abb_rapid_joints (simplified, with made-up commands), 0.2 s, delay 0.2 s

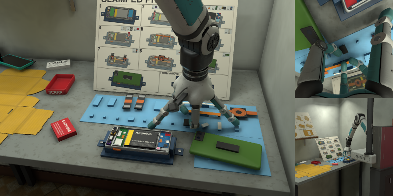R joints 14 48 91 8 36 -46, 654 -127 10, 11 5 -99, 89 43 12, 27, tips 0 -21 132, 109 -35 132, 12 17 133, -13 17 133, -113 -37 129. Torso joints 689. Base. Camera 81 -281 485, 74 37 -57, 42 -91 -4
MoveAbsJ [14.0,47.9,91.3,7.8,35.5,-45.8], v10, fine, tool0;
g_MoveTo 26.7;
Set_thumb [0.0,-21.3,132.4];
Set_index [109.5,-35.3,132.3];
Set_middle [12.3,17.3,132.5];
Set_ring [-12.7,17.3,132.8];
Set_little [-112.7,-36.7,129.3];
Set_torso [688.9];
Set_base [0.0,0.0,0.0];

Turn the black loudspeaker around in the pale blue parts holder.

MoveAbsJ [13.8,47.8,91.4,7.8,35.4,-45.6], v10, fine, tool0;
g_MoveTo 27.1;
Set_thumb [0.0,-21.0,132.4];
Set_index [113.0,-36.3,128.7];
Set_middle [12.2,17.1,132.5];
Set_ring [-12.7,17.5,132.7];
Set_little [-112.4,-36.5,129.5];
